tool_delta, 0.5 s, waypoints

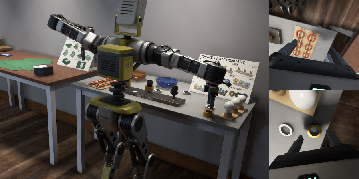R 460 526 1428, 1 100 0, -12 0 -99, 80. L -310 402 1907, 0 100 0, -84 0 54, 110. Base. Camera 599, 1 30 95, 100 -5 0

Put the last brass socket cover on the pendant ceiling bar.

R498501548500499500500
